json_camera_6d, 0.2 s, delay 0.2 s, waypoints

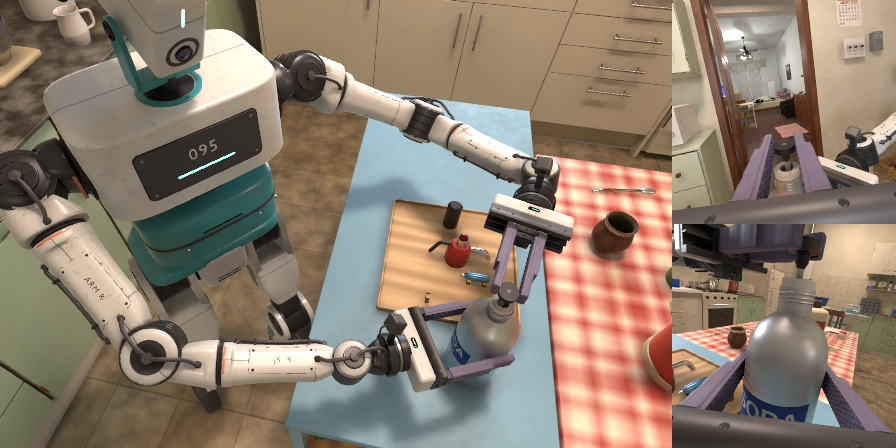R 271 189 784, 96 -13 25, 26 75 -61, 96. L 261 97 671, -43 70 -57, -90 -34 27, 28. Base. Camera 1677, 0 -63 -78
{"right": {"position": [0.271, 0.189, 0.784], "rotation": [0.105, -0.649, -0.753, 0.259, 0.749, -0.610], "gripper": 0.096}, "left": {"position": [0.261, 0.097, 0.671], "rotation": [0.005, -0.628, -0.778, -0.901, -0.340, 0.269], "gripper": 0.028}, "base": [0.000, 0.000, 0.000]}

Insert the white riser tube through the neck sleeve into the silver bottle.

{"right": {"position": [0.270, 0.188, 0.783], "rotation": [0.107, -0.650, -0.753, 0.254, 0.750, -0.611], "gripper": 0.086}, "left": {"position": [0.261, 0.113, 0.691], "rotation": [0.003, -0.623, -0.782, -0.900, -0.342, 0.269], "gripper": 0.000}, "base": [0.000, 0.000, 0.000]}
